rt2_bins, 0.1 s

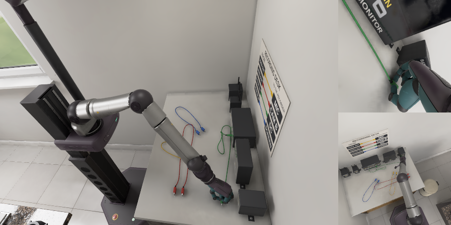R 720 -209 2, -2 -43 -90, 100 -3 -1, 1, tips 17 34 106, 20 56 108, 6 44 63, -10 41 57, -22 42 51. Base. Camera 693 -554 911, -24 70 -68, 97 16 -18

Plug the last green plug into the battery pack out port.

0 126 128 138 128 128 134 255 128 128 128 128 128 128 128 128 128 128 128 128 128 128 128 128 128 128
